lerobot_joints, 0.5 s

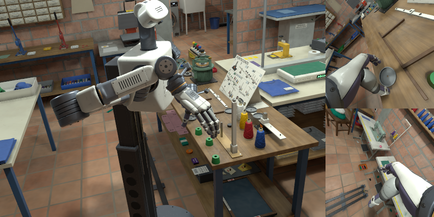R joints 65 110 -39 135 -92 78 -132, 359 -420 476, 0 -1 -100, 96 -29 0, 96, tips 15 -12 123, 21 106 124, 4 106 125, -13 107 122, -28 104 102. L joints -49 12 27 126 -8 -95 107, 99 486 52, 0 0 -100, 51 -86 0, 84, tips 15 3 124, 24 -96 125, 6 -96 126, -10 -40 66, -21 -39 60. Torso joints 830. Base. Camera 549 -1262 976, -31 84 -44, 95 30 -10
{"right_j1.pos": 65.4, "right_j2.pos": 109.9, "right_j3.pos": -38.7, "right_j4.pos": 134.6, "right_j5.pos": -91.6, "right_j6.pos": 78.5, "right_j7.pos": -132.0, "right_grip.pos": 100, "right_thumb_x.pos": 15.0, "right_thumb_y.pos": -12.0, "right_thumb_z.pos": 123.1, "right_index_x.pos": 21.1, "right_index_y.pos": 105.7, "right_index_z.pos": 124.2, "right_middle_x.pos": 4.0, "right_middle_y.pos": 106.3, "right_middle_z.pos": 125.3, "right_ring_x.pos": -12.5, "right_ring_y.pos": 106.7, "right_ring_z.pos": 121.6, "right_little_x.pos": -28.1, "right_little_y.pos": 104.4, "right_little_z.pos": 102.2, "left_j1.pos": -48.6, "left_j2.pos": 11.7, "left_j3.pos": 27.0, "left_j4.pos": 126.3, "left_j5.pos": -8.0, "left_j6.pos": -94.9, "left_j7.pos": 107.1, "left_grip.pos": 88, "left_thumb_x.pos": 15.3, "left_thumb_y.pos": 2.8, "left_thumb_z.pos": 124.5, "left_index_x.pos": 24.1, "left_index_y.pos": -96.3, "left_index_z.pos": 125.1, "left_middle_x.pos": 6.5, "left_middle_y.pos": -96.5, "left_middle_z.pos": 125.5, "left_ring_x.pos": -10.0, "left_ring_y.pos": -40.0, "left_ring_z.pos": 65.8, "left_little_x.pos": -21.2, "left_little_y.pos": -39.2, "left_little_z.pos": 59.6, "t1.pos": 830.2, "forward.pos": 0.0, "left.pos": 0.0, "turn_left.pos": 0.0}

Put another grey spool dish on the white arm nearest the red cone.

{"right_j1.pos": 65.4, "right_j2.pos": 110.0, "right_j3.pos": -38.8, "right_j4.pos": 134.7, "right_j5.pos": -91.5, "right_j6.pos": 78.4, "right_j7.pos": -132.0, "right_grip.pos": 100, "right_thumb_x.pos": 14.9, "right_thumb_y.pos": -12.0, "right_thumb_z.pos": 123.1, "right_index_x.pos": 21.1, "right_index_y.pos": 105.6, "right_index_z.pos": 124.2, "right_middle_x.pos": 3.9, "right_middle_y.pos": 106.3, "right_middle_z.pos": 125.3, "right_ring_x.pos": -12.6, "right_ring_y.pos": 106.7, "right_ring_z.pos": 121.6, "right_little_x.pos": -28.2, "right_little_y.pos": 104.3, "right_little_z.pos": 102.2, "left_j1.pos": -46.3, "left_j2.pos": 10.8, "left_j3.pos": 24.7, "left_j4.pos": 120.1, "left_j5.pos": -10.5, "left_j6.pos": -90.3, "left_j7.pos": 108.3, "left_grip.pos": 88, "left_thumb_x.pos": 15.4, "left_thumb_y.pos": 3.2, "left_thumb_z.pos": 124.5, "left_index_x.pos": 24.0, "left_index_y.pos": -96.5, "left_index_z.pos": 125.1, "left_middle_x.pos": 6.5, "left_middle_y.pos": -96.4, "left_middle_z.pos": 125.6, "left_ring_x.pos": -10.0, "left_ring_y.pos": -40.0, "left_ring_z.pos": 66.0, "left_little_x.pos": -20.9, "left_little_y.pos": -39.2, "left_little_z.pos": 59.6, "t1.pos": 830.3, "forward.pos": -0.1, "left.pos": 0.2, "turn_left.pos": 0.0}
